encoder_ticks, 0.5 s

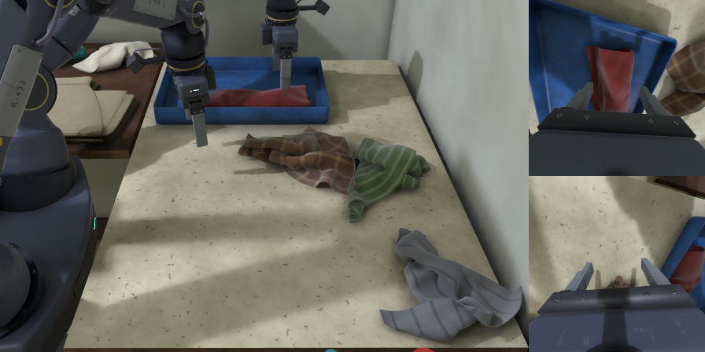R joints -56 52 -5 80 -11 61 48, 371 185 81, 5 4 -100, -18 98 3, 88. L joints 35 44 41 65 -48 82 -172, 561 387 82, 0 0 -100, 5 -100 0, 86. Torso joints 399. Base. Camera 398 -712 611, 9 80 -59, 99 -11 0
1408,2642,1996,2960,1923,2737,2600,88,2450,2548,2518,2785,1500,2977,88,86,399,0,0,2048

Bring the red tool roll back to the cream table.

1406,2645,1996,2955,1923,2738,2603,88,2450,2558,2513,2784,1497,2967,94,85,399,0,0,2048
